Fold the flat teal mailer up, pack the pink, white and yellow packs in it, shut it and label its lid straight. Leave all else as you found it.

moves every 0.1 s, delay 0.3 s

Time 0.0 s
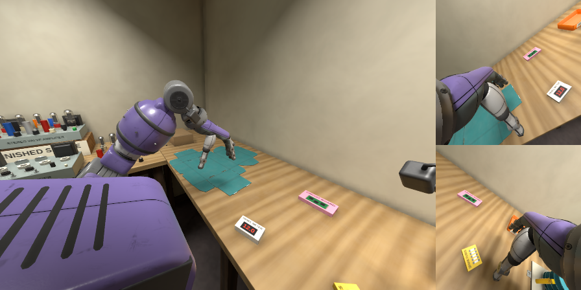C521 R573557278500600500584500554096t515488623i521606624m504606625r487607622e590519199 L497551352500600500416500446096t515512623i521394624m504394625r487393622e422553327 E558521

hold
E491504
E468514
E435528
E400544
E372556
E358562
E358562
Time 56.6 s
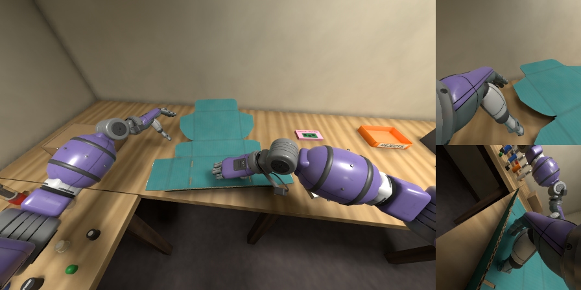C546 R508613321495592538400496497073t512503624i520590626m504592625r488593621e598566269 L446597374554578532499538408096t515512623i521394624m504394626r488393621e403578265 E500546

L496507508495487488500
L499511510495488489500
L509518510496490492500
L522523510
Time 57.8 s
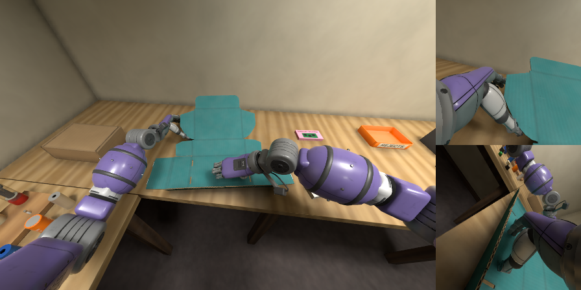C546 R508613321496592538400497497073t512503624i519590626m504592625r488593621e598566269 L460604379567563538532521408096t513512623i521394624m504394626r488393621e420589266 E500546

L516490484490513493500t505501500
L516493480488513495500t506502500
L513495482490510497500t507503499
L508498490t509506499
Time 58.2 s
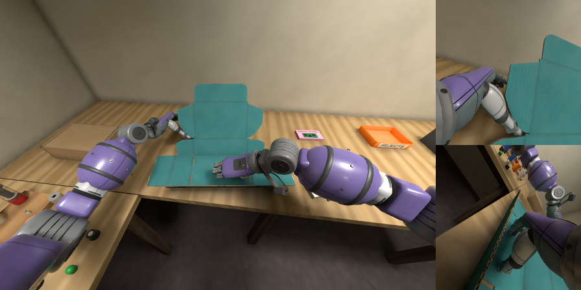C546 R508613321496592538400497498075t512501624i519590626m504592625r488593621e598566269 L466597372579558521517513402096t511511623i521394624m504394626r488393621e413584266 E500546

L505500497
Lt512506499
Lt513505499
Lt514505499
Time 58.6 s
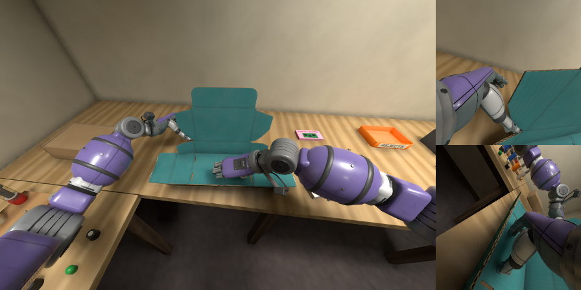C546 R508613321496592538400497498076t512499624i519590626m504592625r488593621e598566268 L469595366583556506505503400096t509507623i521394624m504394626r488393621e411582268 E500546

Lt515505499
L505501496497500500500t512504499
L509501487494503502500t512502499
L513502478492506504500
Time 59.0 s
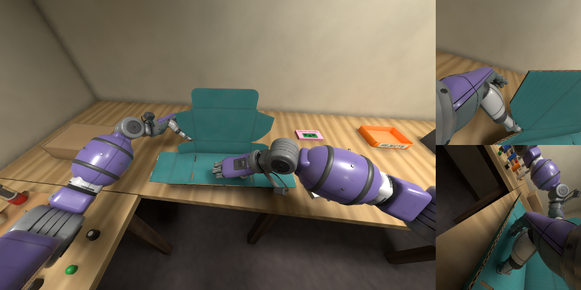C546 R508613321496592538400497498077t512499624i518590625m504592625r488593621e598566268 L469595366583556505505503400096t513506624i521394624m504394626r488393621e411582268 E500546

L514504474493507507500
L513507473494506509500t510504500
L508513474496504510500t500504500
L505515477499503508500t497504499
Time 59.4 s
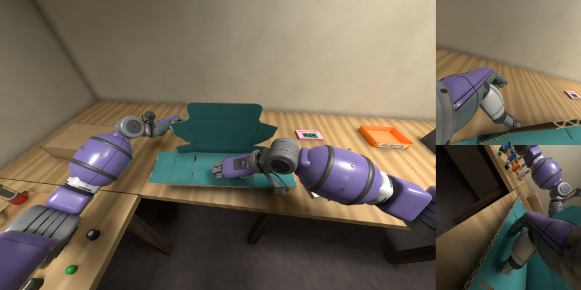C546 R508613321496593538400497498076t513500624i519591625m504592625r488593621e598565269 L472596360581559496498496400095t519504624i521394624m504394626r488393621e410581268 E500546

L505516479500503507500t497504498
L504513484500503506500t496505498
L503510490t494508498
L502507496500501502500t494509499
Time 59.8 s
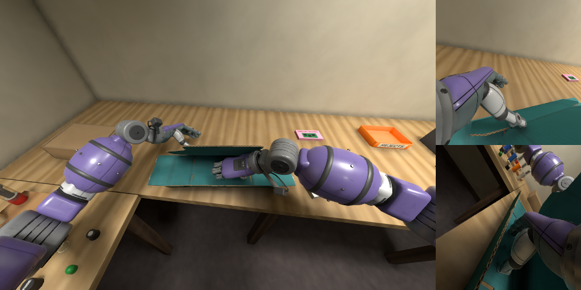C546 R508613321496592538400496498076t513500624i520591626m504592625r488593621e598566269 L475600349572568489493492401093t524502625i521394624m504394626r488393621e406581265 E500546

L502506498t490510499
L501503503500500499500t493511498
L499496513500498495500t491512498
L495490524501496492500t494512497
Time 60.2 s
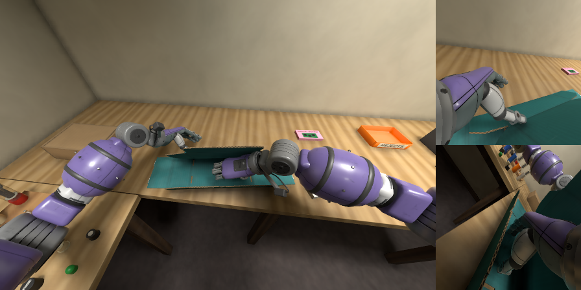C546 R508613320495592538400496497076t512500624i520591625m504592625r488593621e598566268 L475602346569571488491491401089t527499624i521394624m504394626r488393621e405581263 E500546

L491487531503494490500t492509498
L488488534505492489500t497505499
L487492534507491490500t496501500
L485496533509490493500t498499500
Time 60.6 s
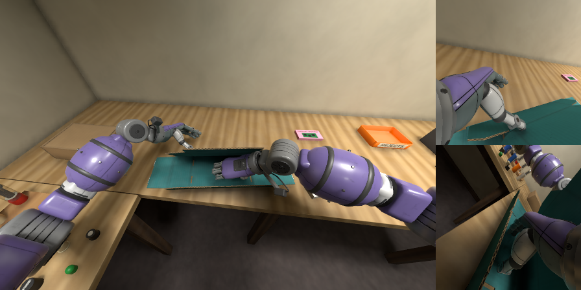C546 R508613320495592538400496497076t512500624i520592625m504592625r488593621e598566268 L474599352575566489494491401096t521508623i521394624m504394626r488393621e407581265 E500546

L484499528511490497500t501499500
L483502523511489500500t501499500
L484505517509490503500
L480505512507492504500t499501500
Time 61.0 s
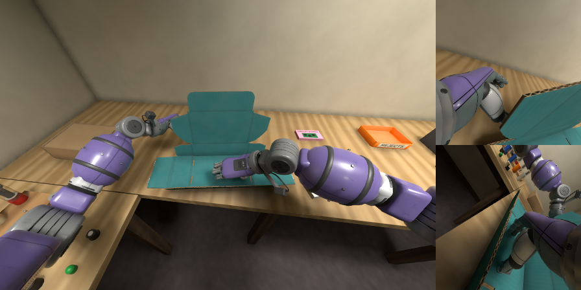C546 R508613320495592538400496497076t512500624i520592625m504592625r488593621e598566269 L469595366583556505506501400096t517509623i521394624m504394626r488393621e411582268 E500546

L467504507505494504500t497503501
L455501500503495502500t498503501
L452495490501497501500t499503500
L457491483t499501500
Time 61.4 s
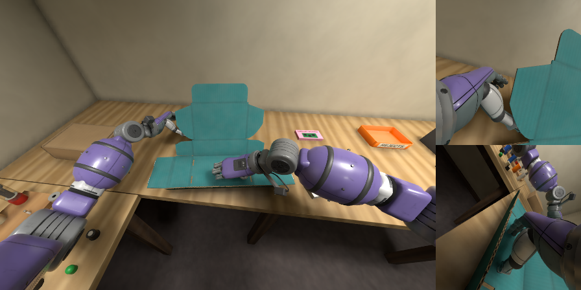C546 R508613320495593538400496497076t512500624i520592625m504592625r488593621e598566269 L462596373579557522517514403096t518509623i521394624m504394626r488393621e412584267 E500546

L464489482e474490480
L474492486
L487496493
L496500498
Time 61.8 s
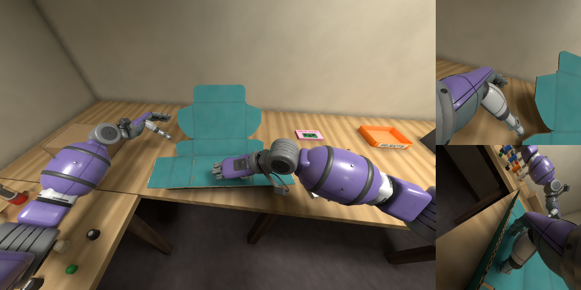C546 R508613320495593538400496497076t512500624i520591625m504592625r488593621e598566269 L443594368577558526521516404096t516512623i521394624m504394626r488393621e403582260 E500546

hold
hold
R501493502 L500502500501504503500t500494501i500504501m500504499r500505500
R501482503498500499500 L500504499503508507500t500489501i500510501m500509499r500511500
R501476509493501500500 L500505497504511510500t500487501i500512501m500512500r500512500
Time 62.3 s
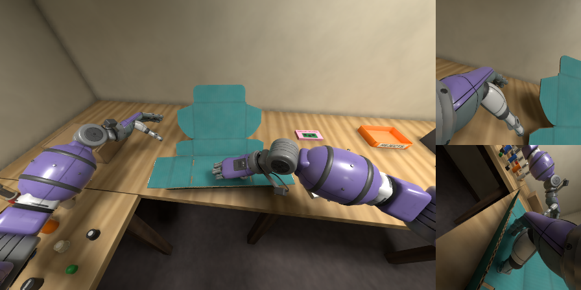C546 R508613320495593538400496497076t512500624i520591625m504592625r488593621e598566269 L438592365577558526521516403096t515512623i521394624m504394626r488393621e398579256 E500546

R501481513487501500500t501499500i500501500 L500507495504512511500t500497501i500502500m500500501r500505500
R502489517484500500500 L500507495504513511500t500492502i500503501m500500501r500502500
R502496519482500500500 L500507496505514512500t500503499i500503500m500504500r500502500
R502500520481500500500 L501507495505515512500t500503498m500504499
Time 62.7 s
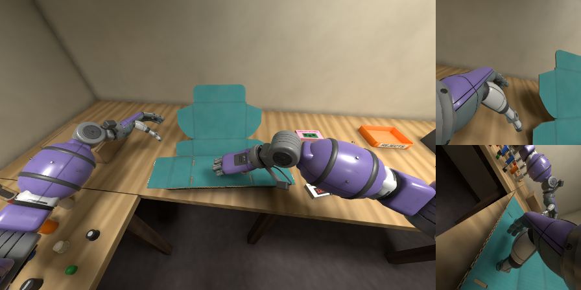C546 R509607321496594534400497498073t514503624i521591626m504592625r488593621e598563271 L438594364574564521510520403084t515503624i521404626m504403625r488404621e398578257 E500546

R502500520482501500500 L501507495505514512500t500502498m500504499r500502500
R502500519483501500500 L501508495504514512500t500498500m500502500
R502501519482500500500 L501507495504514513500t500494501i500503500m500503500
R501504518483500500500 L501507494504514512500t500486501i500508500m500505500
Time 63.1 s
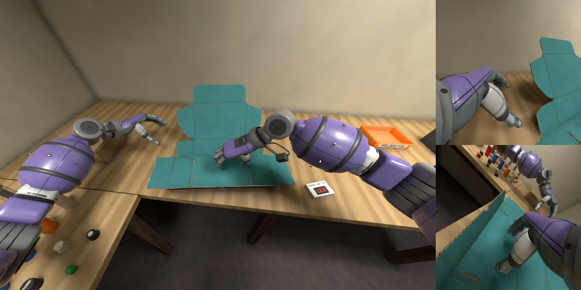C546 R509605328496599509400496499075t515502624i521592626m504592625r488593621e591561279 L438597362566574512487527405079t515501625i521408626m504406625r488407621e398577260 E500546

R501508515485501500500 L501507494504513512500t500498500i500501500m500501500
R501515510491501499500 L501507494504513512500t500504499i500497500m500498500
R501521504496500499500 L501507495505514512500i500495500
R501520500 L501507494505514512500
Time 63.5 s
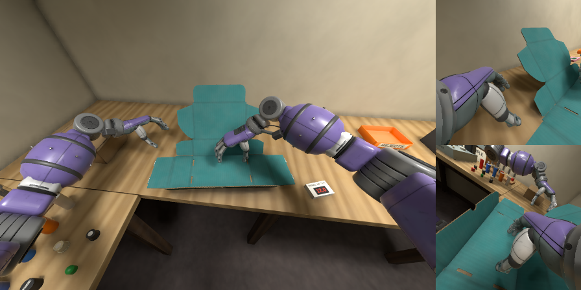C546 R510605335496599484400495500075t515502624i521592626m504592625r488593621e580560287 L438600359554584505464528411069t515494625i521412626m504410625r488408621e399575263 E500546

R501513500 L501507494505514512500
R500509501 L501507494504514512500
R501510500t499500500 L501508495504514512500
R501511500m499501500 L502508495504513512500
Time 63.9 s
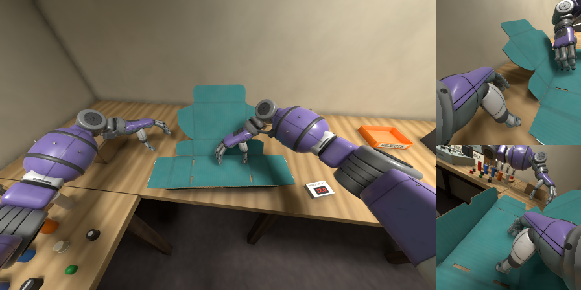C546 R510612337496597475400496501075t515502624i521592626m504592625r488593621e574562289 L438603357539592502443526422075t515498624i521409626m504408625r488408621e399573266 E500546

L502508495504514512500
Rm498502501 L504508498504514512500
R502510499t497502501 L509508502504514511500
Rm498502501 L518508509502512508500
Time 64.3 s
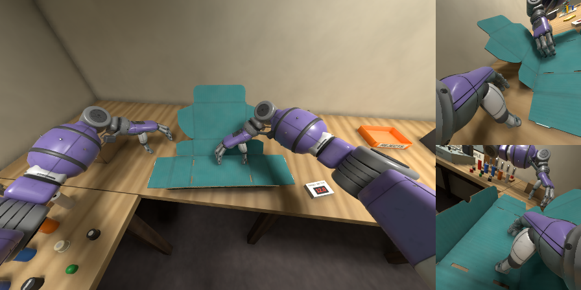C546 R510613337496597476400496500076t517500624i521592626m505590625r488592621e573562290 L437607355523597502425519437075t515498624i521408626m504408625r488408621e399571269 E500546

Rt496503501m498503501 L523506514500509504500
Rt496503500 L521503503499508501500
L513500488499507499500
Rm497503501 L506500486
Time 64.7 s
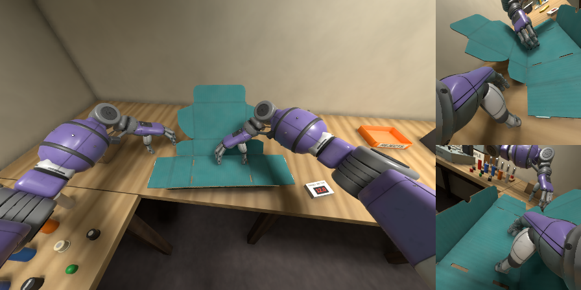C546 R510613337496597476400496500076t517500625i521592626m505591625r488593621e573562290 L440610355509599504412510453075t515498624i521408626m504408625r488408621e403570273 E500546

Rt495503500 L502500494
Rm498504501
Rt495504500m498504501
L500501500499501500500
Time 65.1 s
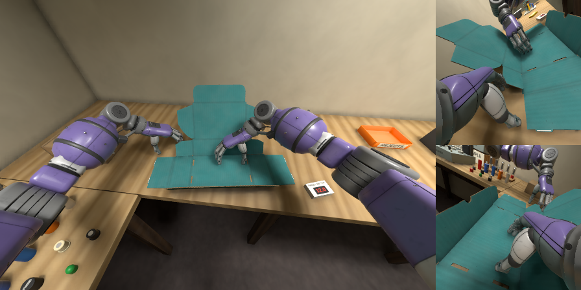C546 R510613337496597476400496500076t516501625i521592626m504591625r488593621e573562290 L447610353509600503408509461075t515498624i521408626m504408625r488408621e405571275 E500546

L500499490498507498500
Rt495504500m498504501 L500498480497514497500
L501498474497517495500i501500499
L504499474498518494500
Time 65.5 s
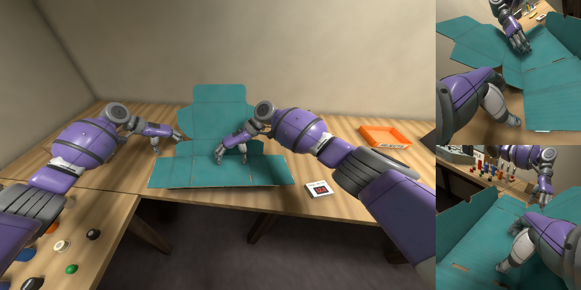C546 R510613337496597476400496500076t516501624i521592626m504591625r488593621e573562290 L447610353510600502408510461075t515498624i521408626m504408625r488408621e405571274 E500546

Rt494505500m498504501 L510500476501517494500
L515500480503514496500e497504494
Rm498505501 L522499486504509499500e498503495
L527498492505505502500
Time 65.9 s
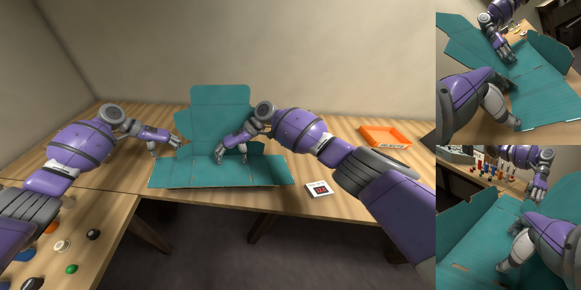C546 R510613337496597476400496500075t516501624i521592626m504591625r488593621e573562290 L448609343516599496403515481075t515498624i521408625m504408625r488408621e403571272 E500546

L531499495503502506500i500500501
L531500496501501508500
L532499501500500509500
L531501505499500509500
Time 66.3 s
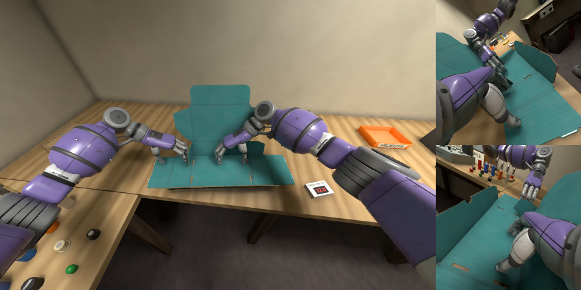C546 R510613337496597476400496501075t516501624i521592626m504592625r488593621e573562290 L456608336517598500402517497075t515498624i522408625m504409625r488408621e403573270 E500546

Rt494505499 L526504511499500508500
L520507514500500505500r500498500
L511505511500500503500
Rt493505500
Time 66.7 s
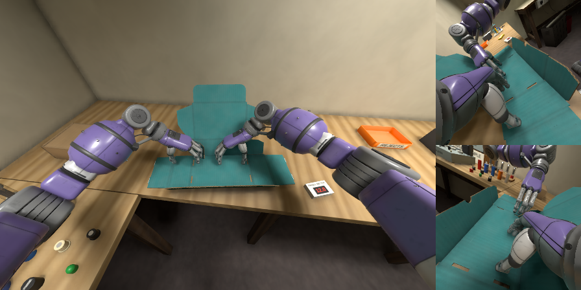C546 R510613337496597476400496501075t516501624i521592626m504592625r488593621e573562290 L468608335505600500400505497075t515498624i521408626m504408625r488409621e408573275 E500546

hold
L497501500500500499500r499499500
L489498494500500497500
L479495489500500494500
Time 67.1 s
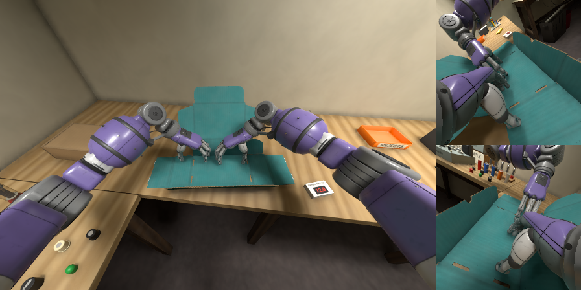C546 R510613337496597476400496501075t516502624i521592626m504592625r488593621e573562290 L473610339500600500400500497075t515498624i521408626m504408625r488408622e413573279 E500546

L467496491500500491500
Rt493505501 L459500497500500490500
L455502502500500491500
Rm498504501 L457501505500500492500r500501500
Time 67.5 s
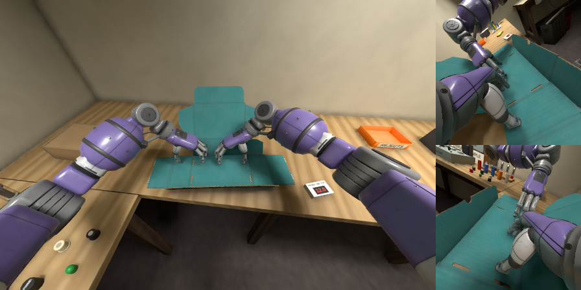C546 R510613337496597476400496501075t515502624i521592626m504592625r488593621e573562290 L469609336504600500400504497075t515498624i521408626m504408625r487407622e409573276 E500546

Rt492505500 L463496504500500495500
L472493503499500497500
L484494502
hold
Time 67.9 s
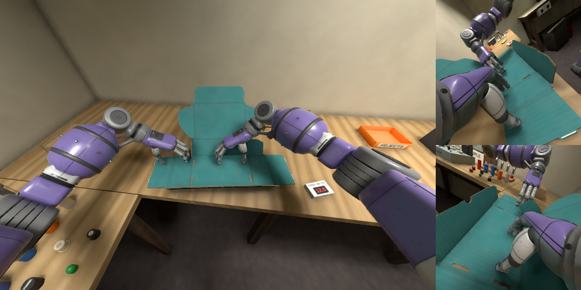C546 R510613337496597476400496501075t515502625i521592626m504592625r488593621e573562290 L453608336517599501401517498075t515498624i521408626m504408625r487407622e401573269 E500546

hold
hold
Rm498503501
Rt492505499
